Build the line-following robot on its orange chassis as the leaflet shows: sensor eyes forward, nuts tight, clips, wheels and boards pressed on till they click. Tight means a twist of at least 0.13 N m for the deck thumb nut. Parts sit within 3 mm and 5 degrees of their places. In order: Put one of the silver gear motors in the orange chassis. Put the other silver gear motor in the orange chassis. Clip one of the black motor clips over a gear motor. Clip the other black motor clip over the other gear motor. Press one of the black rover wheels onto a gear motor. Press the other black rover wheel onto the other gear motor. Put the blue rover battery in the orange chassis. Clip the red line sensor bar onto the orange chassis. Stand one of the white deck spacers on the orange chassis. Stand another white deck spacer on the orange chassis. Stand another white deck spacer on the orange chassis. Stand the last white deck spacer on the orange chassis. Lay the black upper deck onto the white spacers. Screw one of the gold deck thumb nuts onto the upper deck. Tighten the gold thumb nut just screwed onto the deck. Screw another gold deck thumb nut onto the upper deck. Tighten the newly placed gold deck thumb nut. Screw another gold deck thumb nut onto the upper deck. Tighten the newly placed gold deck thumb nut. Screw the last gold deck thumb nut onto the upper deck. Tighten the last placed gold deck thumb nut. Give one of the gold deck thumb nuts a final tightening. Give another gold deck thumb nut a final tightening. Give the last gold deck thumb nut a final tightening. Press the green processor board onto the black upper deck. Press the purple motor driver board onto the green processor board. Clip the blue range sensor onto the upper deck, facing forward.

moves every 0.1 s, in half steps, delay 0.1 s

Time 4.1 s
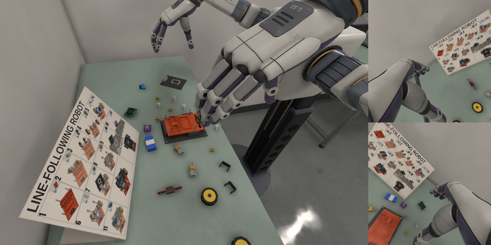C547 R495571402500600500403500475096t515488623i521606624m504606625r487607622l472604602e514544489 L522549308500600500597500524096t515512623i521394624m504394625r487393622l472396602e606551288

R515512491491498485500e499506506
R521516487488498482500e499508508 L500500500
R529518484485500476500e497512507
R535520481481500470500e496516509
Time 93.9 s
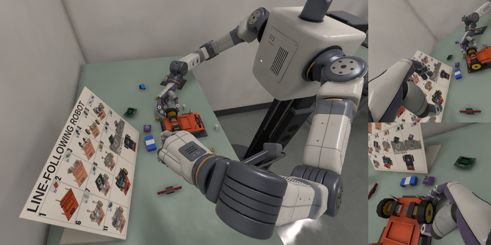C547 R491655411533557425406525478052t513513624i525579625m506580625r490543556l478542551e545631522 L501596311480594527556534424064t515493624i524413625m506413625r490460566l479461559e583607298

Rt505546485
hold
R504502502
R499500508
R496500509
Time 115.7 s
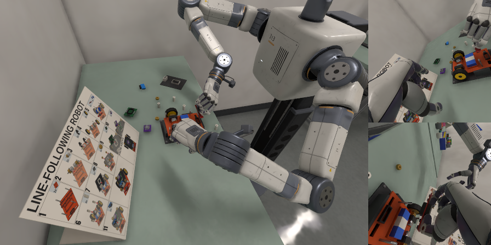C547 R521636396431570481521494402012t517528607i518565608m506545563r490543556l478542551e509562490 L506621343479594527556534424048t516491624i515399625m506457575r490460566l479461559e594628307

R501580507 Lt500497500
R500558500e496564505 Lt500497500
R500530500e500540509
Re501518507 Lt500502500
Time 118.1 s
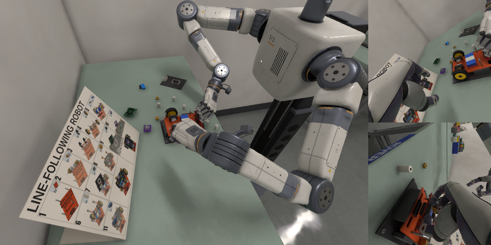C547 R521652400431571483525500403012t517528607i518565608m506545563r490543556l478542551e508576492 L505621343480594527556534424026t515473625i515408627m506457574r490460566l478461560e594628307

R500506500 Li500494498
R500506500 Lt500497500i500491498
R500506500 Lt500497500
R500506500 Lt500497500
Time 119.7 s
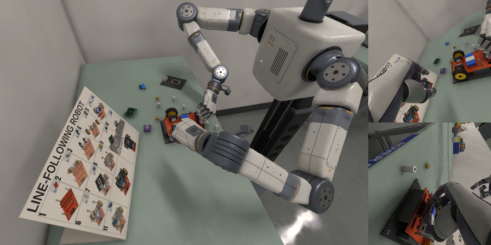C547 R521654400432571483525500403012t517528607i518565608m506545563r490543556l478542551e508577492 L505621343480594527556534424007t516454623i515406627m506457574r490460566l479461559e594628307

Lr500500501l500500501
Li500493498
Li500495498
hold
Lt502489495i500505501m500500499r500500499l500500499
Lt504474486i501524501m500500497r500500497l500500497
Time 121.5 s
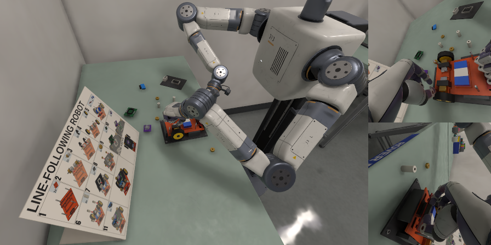C547 R521654400432571483525500403012t518528607i518564608m506545563r490543556l478542551e508577492 L499642382498600502569503428000t515458623i515433626m506457574r490460566l479461559e576634325

R501506498498500499500 L499536513498500499500t500504501i501507500
R501514498 L501520503500500500500i501507500
R500518500 Li501507500
R499522502 L500508500t500502500
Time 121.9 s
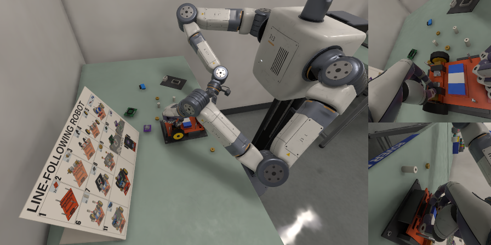C547 R522655400432571482525499403012t517528607i518564608m506545563r490543556l478542551e508579492 L498649387500600500570500429000t515459624i516442626m506457574r490460566l479461559e575636328

R500528500 Lt501495499i501507498m500500499r500500499
R500532500 Lt502489497i502512495m500500497r500500497l500500498
Lt503486496i503514494l501500497
Lt503486495m500500497r500500497
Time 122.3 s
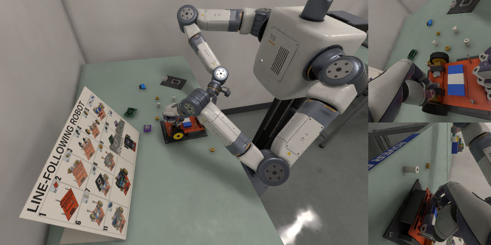C547 R522655400431570482524498403012t516528606i518565607m506545563r490543556l478542551e508581493 L498649387499600500570500429000t513459624i517448625m506457573r490460565l479461559e575636328

R500524500 Lm500500497r500500497l501499497
R500518500 Lm500500497
R500512500 Lm500500497r500500497l500500498
R500508500 Lm500500497r500500497l500500498
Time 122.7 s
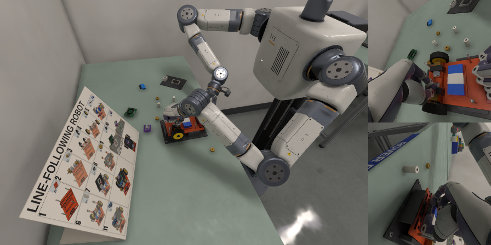C547 R522655400432571482524499403012t516528606i518565607m506545563r490543556l478542551e508580493 L498649387499600500570500429000t513457623i519449625m506457569r491460561l479460555e575636328

Re499498493 Lm500500497l500500498
R500508500t501507497 Lm500500497r499499497l500499498
Lm500500497
Lm500499498l500499499
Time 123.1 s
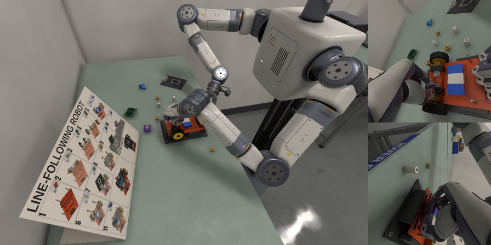C547 R522655400432571482524499403012t517528606i518565608m506545563r490543556l478542551e508579492 L498649387499600500570500429000t514457623i519449625m506456565r490460558l479460553e575636328

Lr500499499l500499499
R500504500 Lm500499499
R500498500 Lr500499499l500499499
R500496500 Lr500499499
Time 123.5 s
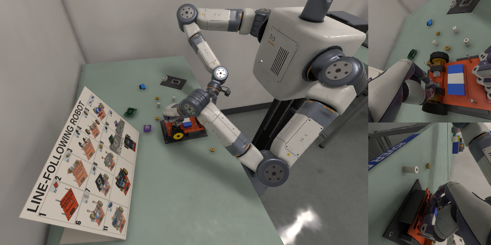C547 R522655400432571482524499403012t517528606i518565608m506545563r490543556l478542551e508579492 L498649387500600500570500429000t514457623i519449625m506455563r490458557l478459551e575636328

R500496500 Lr500498499
hold
hold
hold
R501498498e501512512
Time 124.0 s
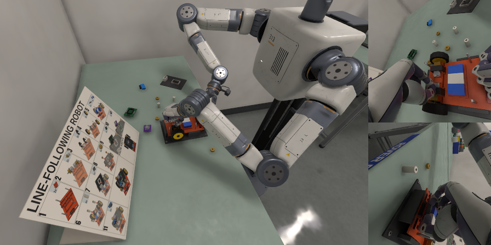C547 R522655400432571482525500403012t517528607i518565608m506545563r490543556l478542551e508579492 L498649387500600500570500429000t514457623i519449625m506455563r490457556l478458551e575636328

Re509542528
Re515562544
Re523574547
Re526574544
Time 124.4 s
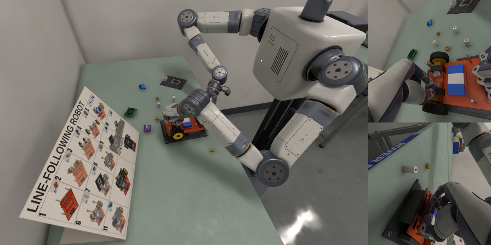C547 R522655400432571483525500403012t518528607i518564608m506545563r490543556l478542551e510586497 L498649387500600500570500429000t514457623i519449625m506455563r490457556l478458551e575636328

Re530574540
Re533572534
Re536570532
Re539570526
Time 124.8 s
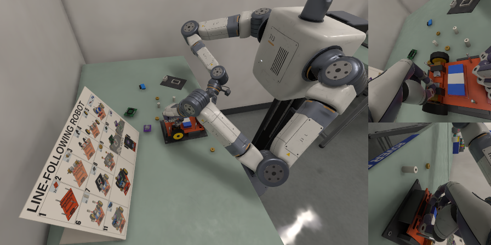C547 R522655400432571483525500403012t518528607i518564608m506545563r490543556l478542551e516601506 L498649387500600500570500429000t514457623i519449625m506455563r490457556l478458551e575636328

R501498498e542570523
Re543566517
Re546564514
Re548564510
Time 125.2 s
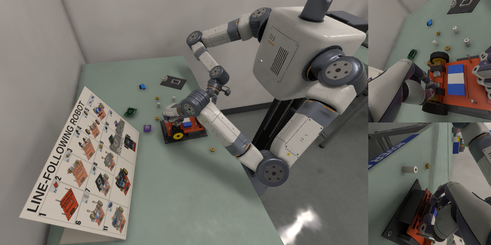C547 R521655400432571483525500403012t518528607i518564608m506545563r490543556l478542551e524615510 L498649387500600500570500429000t514457623i519449625m506455563r490457556l478458551e575636328

Re545558507
hold
hold
hold
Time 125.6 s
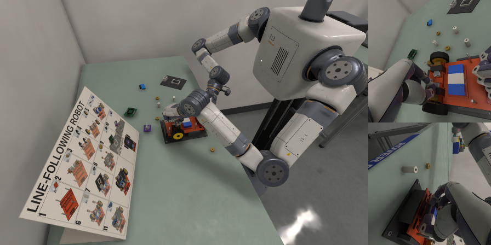C547 R521655400432571483525500403012t518528607i518564608m506545563r490543556l478542551e532625512 L498649387500600500570500429000t514457623i519449625m506455563r490457556l478458551e575636328

R501500498t499504498i500495498
R501504498t500501500i500499500
Rt500498500i500502500
Rt500495501i500504500
Rt499493500i499507499m500499502r500499502l500499501
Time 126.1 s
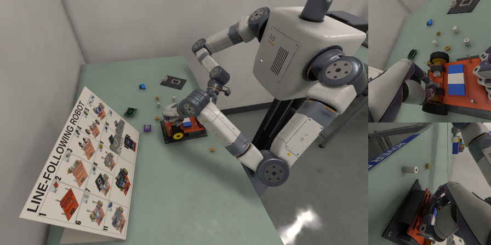C547 R522655400432571482525499403014t517526607i518566609m506545563r490543556l478542551e533626512 L498649387499600500570500429000t514457623i519449625m506455563r490457556l478458551e575636328

R498498499t499494500m500499506r500498504l500499504
R497476501t499496499m500498507r500497505l500499503
R497450501t500500499m500499507r500499506l501499505
R497432501t500502499m500500505
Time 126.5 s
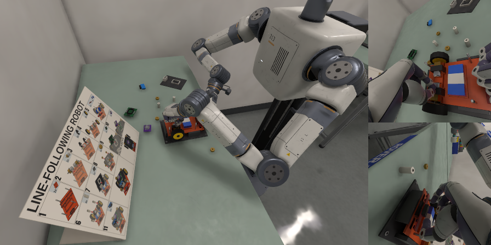C547 R522652400432571482525499403023t516520607i517572608m506543569r490541560l478540554e532625511 L498649387499600500570500429000t514457623i519449625m506455563r490457556l478458551e575636328

R500430500m500501504r500500504l500500503
R500454500l500500502
Rt500501500i500499500r500500502
hold
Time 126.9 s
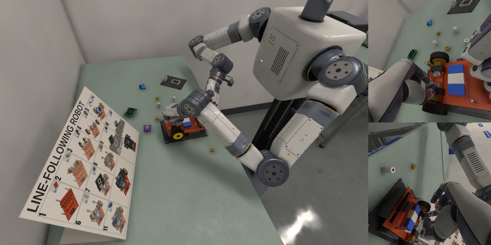C547 R522640400432571482525500403021t517522606i517572608m506544574r490540565l478540558e527620509 L498649387499600500570500429000t514457623i519449625m506455563r490457556l478458551e575636328

Rr500500501l501500501
hold
Rl500499501
hold
R496500500
hold
R496502500
R496502498
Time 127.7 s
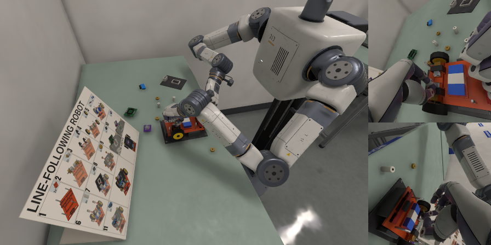C547 R522640400432571482525500403020t516522606i517571608m506544574r490540566l478539560e527620509 L498649387499600500570500429000t514457623i519449625m506455563r490457556l478458551e575636328

hold
R498500499
Rt500499501i500502502m500500501
Rt501495509i500508511m499501512
Rt502483517i501521517m498512533
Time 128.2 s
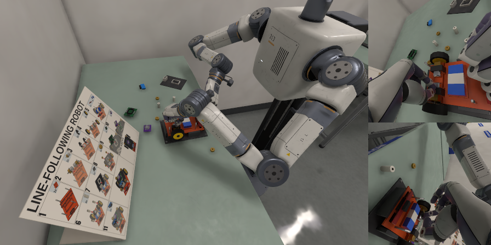C547 R521640400432571482525500403021t517522607i517572609m506543575r490540566l478539560e527620509 L498649387499600500570500429000t514457623i519449625m506455563r490457556l478458551e575636328

Rt499472515i504527513m499541546
Rt500473508i507524505m501554538
Rt499483501m502549517
Rt498492499m501528502
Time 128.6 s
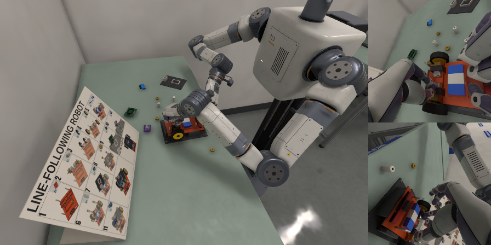C547 R521640400432571482525500403088t517493624i522603625m505588626r490540566l478539560e527620509 L498649387499600500570500429000t514457623i519449625m506455563r490457556l478458551e575636328

Rt498497499i501501500 Lt503488495
Rm500504499 Lt502489495i500511495
R510500498501500492500t500512501i500485501m500488500 Lt502491496i500509496m500500501r500501501l500500501
R531498494505500478500t500515501i500488501 Lt501501499i499500499m500501505r500502503l500500503
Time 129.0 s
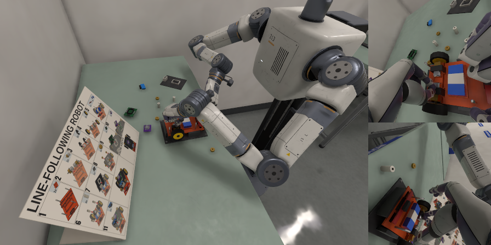C547 R522640400432571483524500403096t515488623i524605624m506606625r490540566l478539560e527620509 L498649387499600500570500429000t513458623i519450625m506455563r490457556l478458551e575636328

R548502491512500459500t500514501i500488500m500488500 Lt501511500i499489501m500502508r500503508l501502506
R558516488517498437500t500512500i500490500m500488500 L500506496t501515501i499484502m500500506r500501505l501502507
R560528487520500426500t500513500i500488500m500488500 Li499483502m500500506r500501503
R562536488520500421500t500513500i500488500m500488500 Lt500510502i497490501m500500505r500500502l500501503
